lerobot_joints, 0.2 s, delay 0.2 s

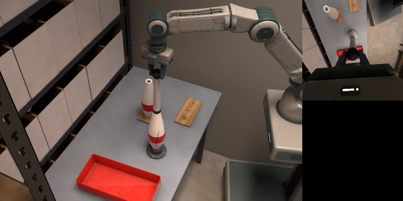R joints -14 36 -8 60 4 85 118, 656 105 498, 0 0 -100, -94 34 0, 37. Torso joints 561. Base. Camera 531 1066 1325, 11 -70 -71, -99 -15 -1
{"j1.pos": -14.3, "j2.pos": 36.1, "j3.pos": -8.0, "j4.pos": 59.6, "j5.pos": 4.5, "j6.pos": 84.6, "j7.pos": 117.5, "grip.pos": 34, "t1.pos": 561.0, "forward.pos": 0.0, "left.pos": 0.0, "turn_left.pos": 0.0}

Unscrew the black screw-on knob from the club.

{"j1.pos": -9.0, "j2.pos": 36.3, "j3.pos": 1.8, "j4.pos": 59.5, "j5.pos": -1.4, "j6.pos": 84.5, "j7.pos": 68.6, "grip.pos": 25, "t1.pos": 560.7, "forward.pos": 0.1, "left.pos": 0.0, "turn_left.pos": 0.0}
